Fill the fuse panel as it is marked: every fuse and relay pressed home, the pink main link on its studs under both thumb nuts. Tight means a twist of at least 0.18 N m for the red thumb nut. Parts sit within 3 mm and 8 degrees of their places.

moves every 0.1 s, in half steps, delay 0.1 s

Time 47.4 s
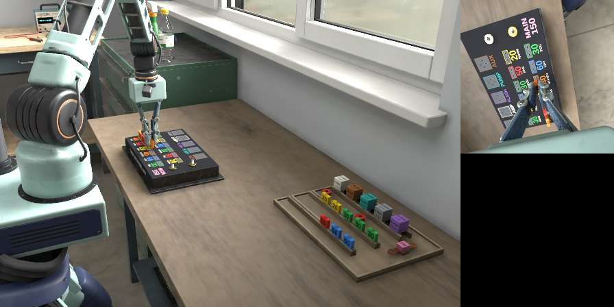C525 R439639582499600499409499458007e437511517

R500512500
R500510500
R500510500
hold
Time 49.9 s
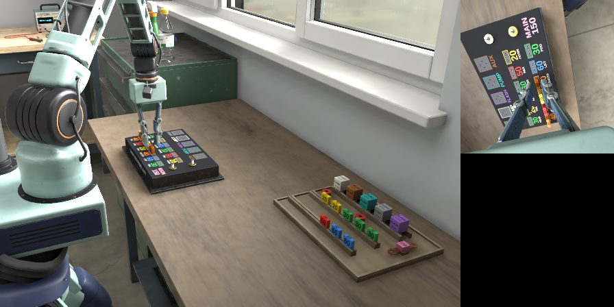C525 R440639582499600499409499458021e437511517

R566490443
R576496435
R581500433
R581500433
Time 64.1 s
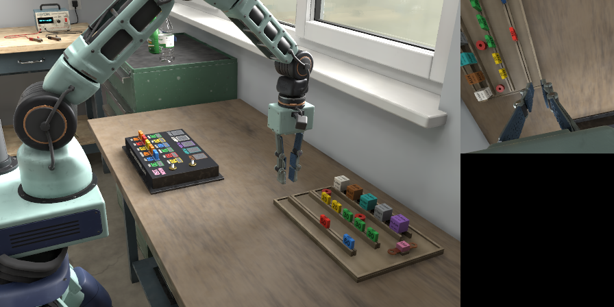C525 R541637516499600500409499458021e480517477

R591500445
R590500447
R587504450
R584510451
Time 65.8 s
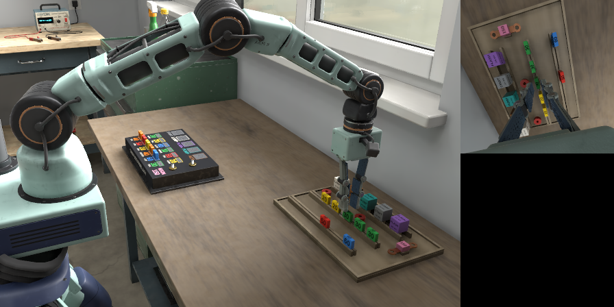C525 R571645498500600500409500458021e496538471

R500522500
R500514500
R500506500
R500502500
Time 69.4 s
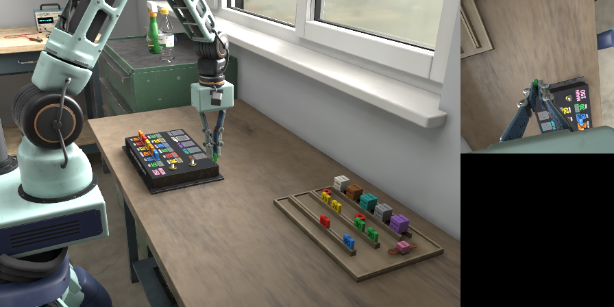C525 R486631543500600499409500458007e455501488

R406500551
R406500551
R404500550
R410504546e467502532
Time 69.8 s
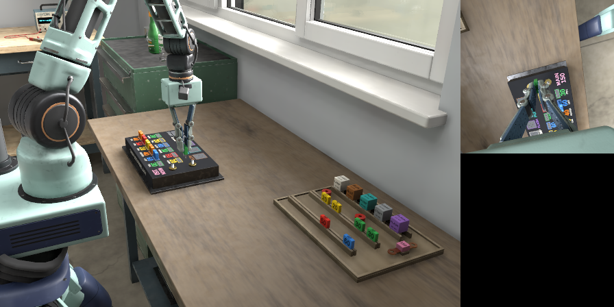C525 R465631554500600499409499458007e447500494

R420512544e471506533
R440522533
R460530522
R483530510
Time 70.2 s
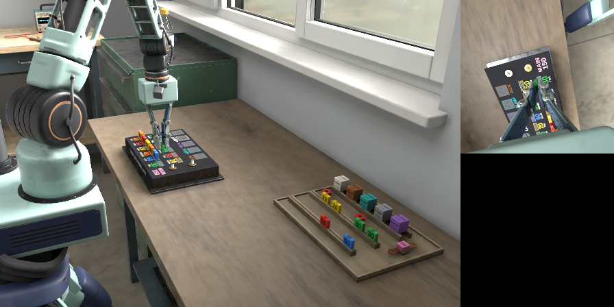C525 R449635563500600498409499458007e441503503

R495524502
R501516498
hold
R502502501
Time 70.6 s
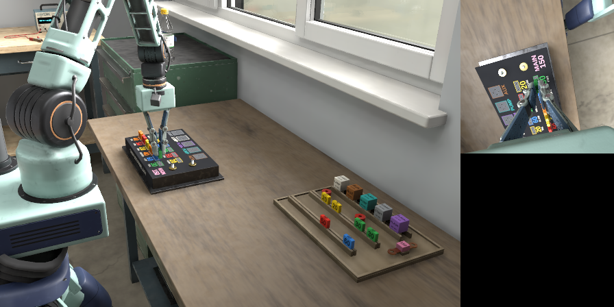C525 R448639563499600499409499458007e442504505

R500502500
hold
hold
hold
R502506501
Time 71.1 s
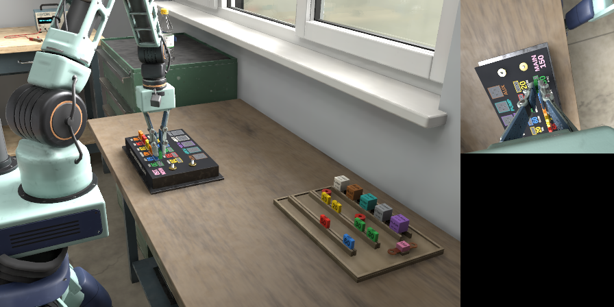C525 R448639563499600499409499458007e442504505

R501510503
R499512502
R500510500
R500512500
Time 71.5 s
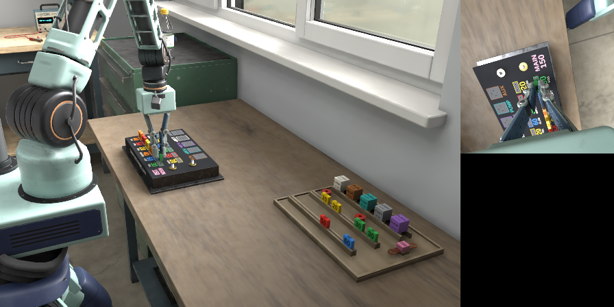C525 R448642564499600499409499458007e443506507

R499510502
R500508500
hold
hold
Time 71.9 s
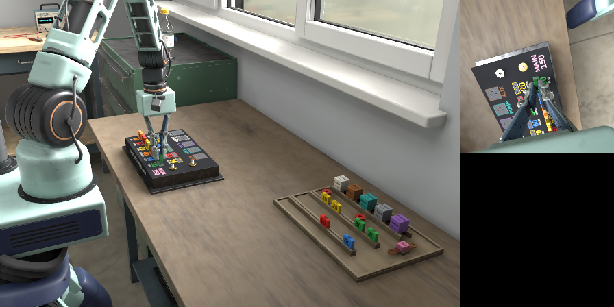C525 R448643564499600499409499458007e443506507

hold
R500516500
R500528500
R499530502
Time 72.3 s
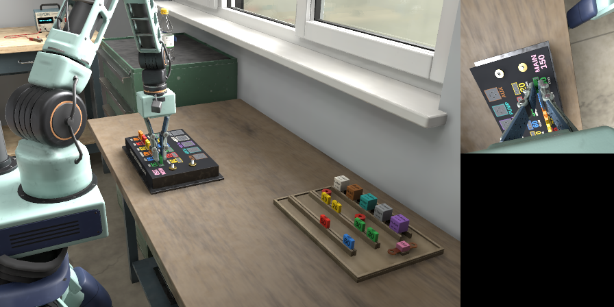C525 R448644564499600499409499459007e443506508

R499526502
R500524500
R500520500
R500510500
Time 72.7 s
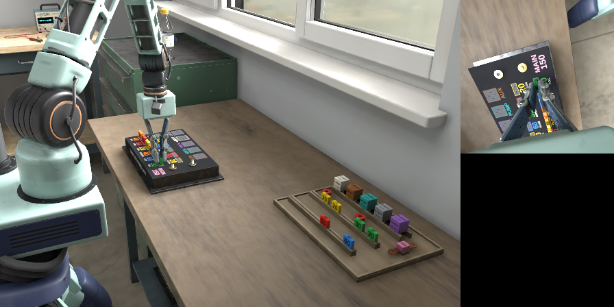C525 R448645564499600499409499459007e443507509

R500500500
hold
R500498500
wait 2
R500498500500500500513
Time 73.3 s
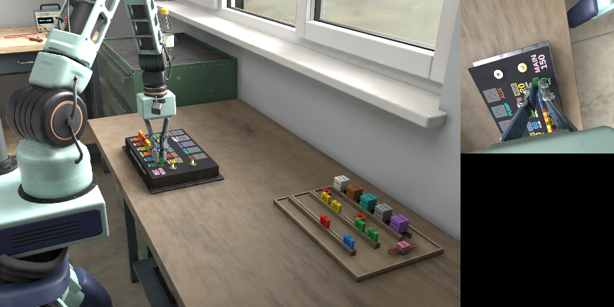C525 R448645564499600499409499459007e443507508

hold
hold
hold
hold
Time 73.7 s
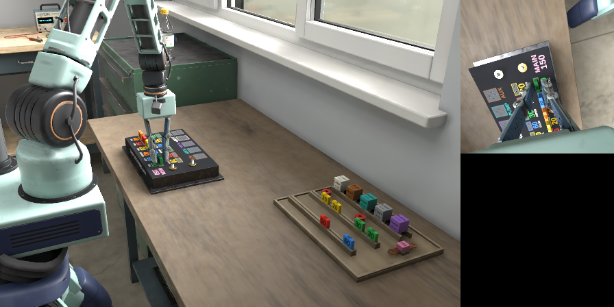C525 R448644564499600499409499459021e443507508

R500496500
R500484500
R500468500
R513466490
R538476477
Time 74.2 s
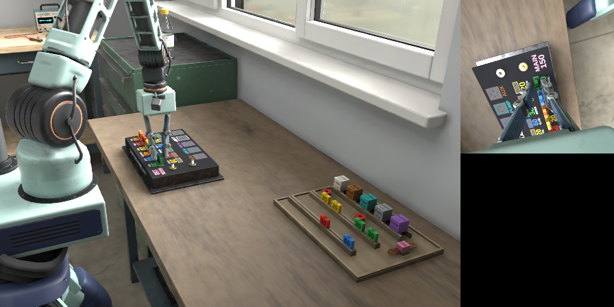C525 R448640564499600499409499458021e442504504

R565486460
R581494452
R588498446
R591500445
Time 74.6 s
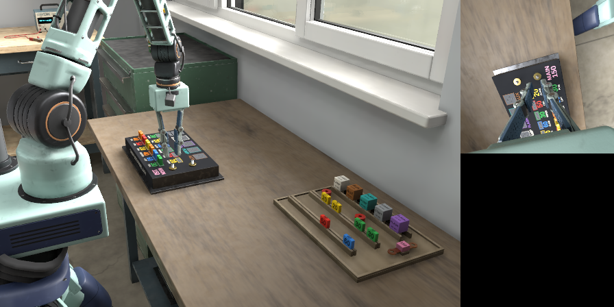C525 R463637555499600499409499458021e448502497

R593500444
R592500444
R592500444
R591500445
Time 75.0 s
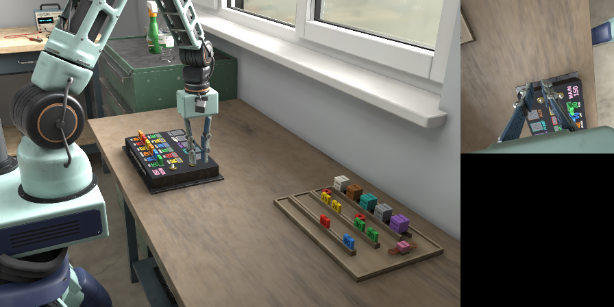C525 R483637543499600500409499458021e456502490

R591500445
R593500446
R591500445
R591500445
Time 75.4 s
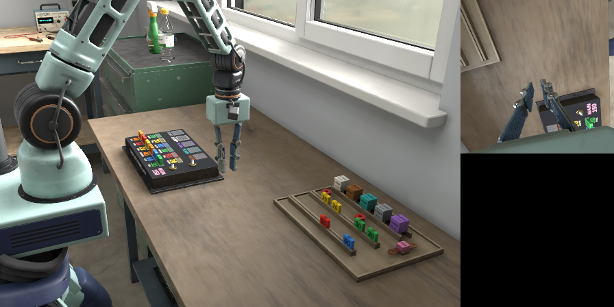C525 R503637531499600500409499458021e464505483

R593500446
R591500445
R591502445
R591502445
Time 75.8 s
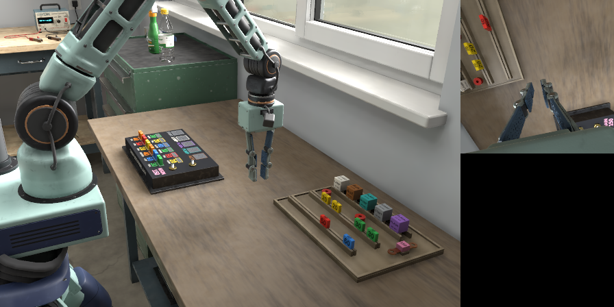C525 R523637519499600500409499458021e473510477

R593500446
R593500444
R593500444
R591500445
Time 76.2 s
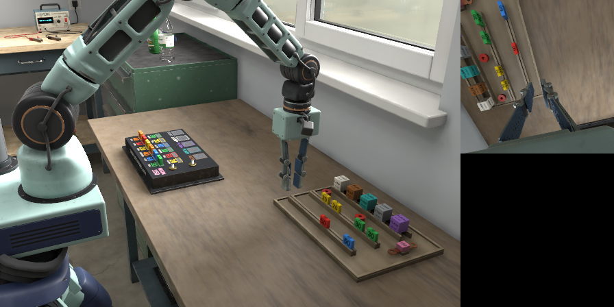C525 R543637507499600500409499458021e482517471

R590500447
R590502447
R589504449
R584508451
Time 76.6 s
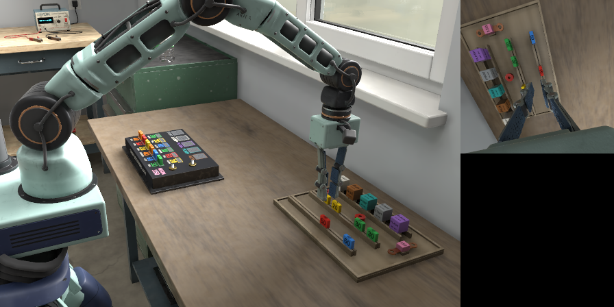C525 R563637495499600500409499458021e492529466

R567516461
R543526475
R523526488
R511520496
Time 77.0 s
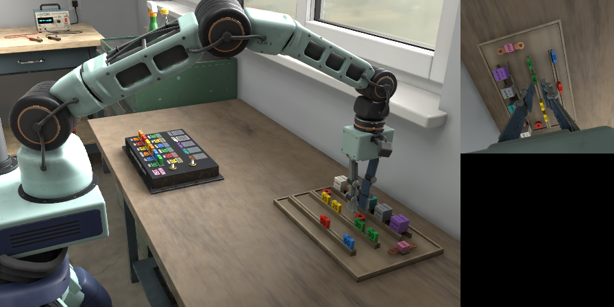C525 R575640488499600500409499459021e497538465

R503510499
hold
hold
hold
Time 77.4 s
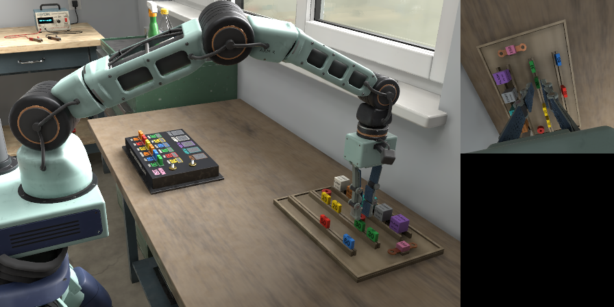C525 R576643487500600500409500459021e498540465

hold
R499512502
R499522502
R500530500
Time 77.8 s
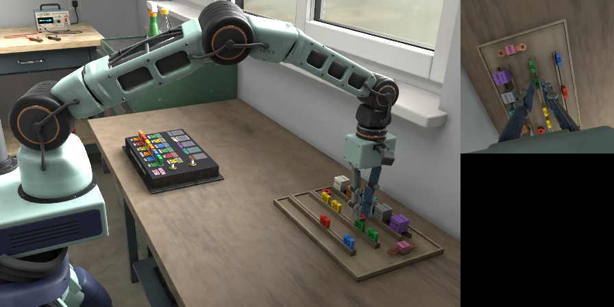C525 R576646488500600500409500459021e498541465

R502526501
R500520500
R500510500
hold
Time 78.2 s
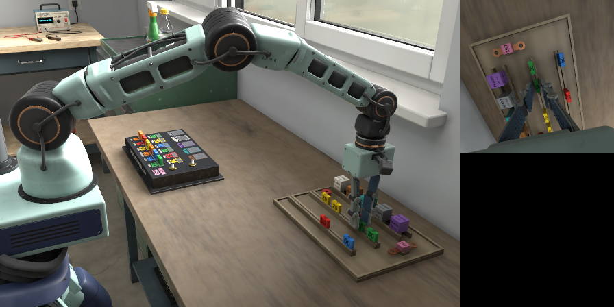C525 R576650488500600500409500459021e499543465

hold
R500500500500500500479
hold
hold
hold
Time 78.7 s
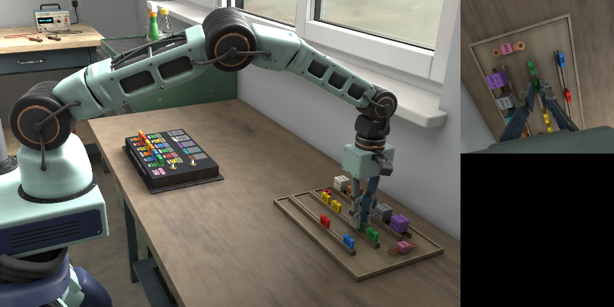C525 R576650488500600500409500459010e499543465

hold
hold
hold
hold
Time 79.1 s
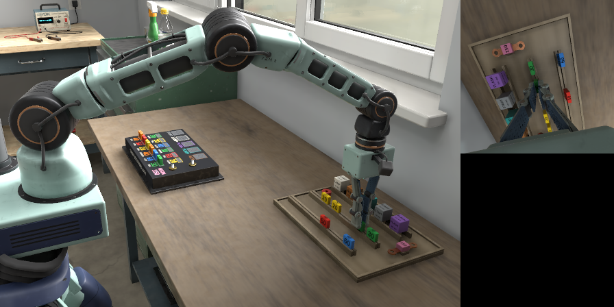C525 R576650488500600500409500459008e499543465

R500490500
R500478500
R500460500
R496446505
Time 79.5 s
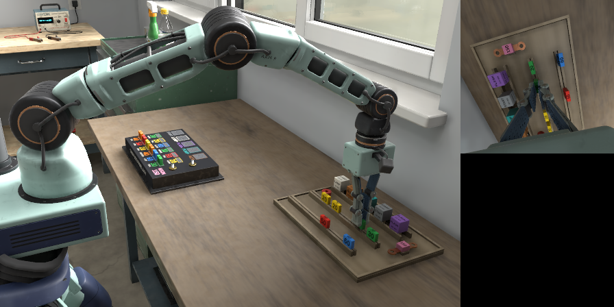C525 R576647488500600500409500459007e499542465

R477434523
R455434544
R437450560
R425474568
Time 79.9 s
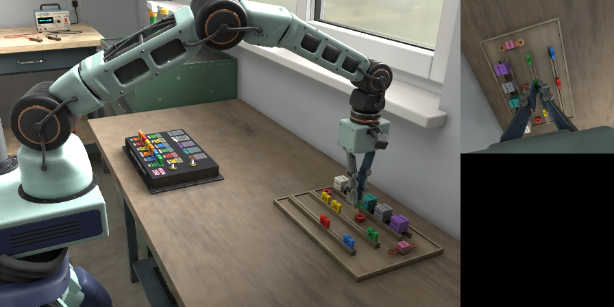C525 R570633494501600500409501458007e491528468

R421492573
R420498575
R423500574
R422500575
